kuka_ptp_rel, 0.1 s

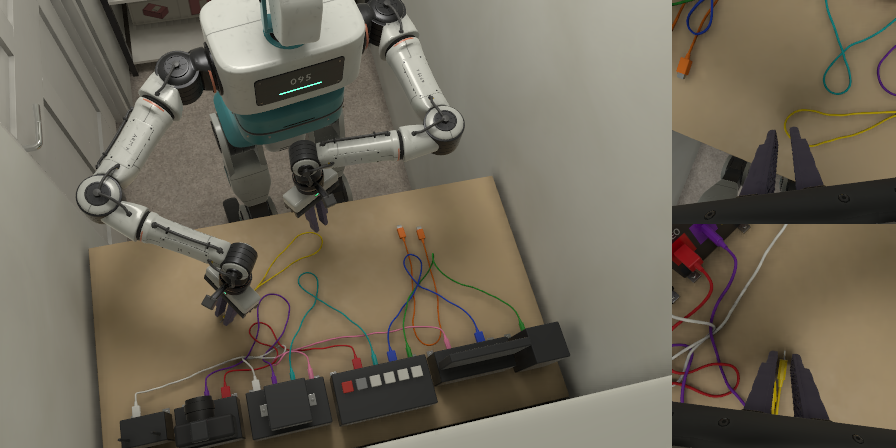R joints 85 50 -96 101 69 -89 119, 496 -322 848, 12 -28 -95, -91 -41 0, 19. L joints 90 4 -94 107 78 -93 124, 369 -34 895, 22 7 -97, 36 -93 1, 18. Torso joints 343. Base. Camera 867 -264 2255, -33 18 -93, 37 93 5

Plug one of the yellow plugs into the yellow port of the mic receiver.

R: PTP_REL {A1 -0.37, A2 -0.12, A3 -0.14, A4 -0.04, A5 -0.29, A6 0.31, A7 0.23}
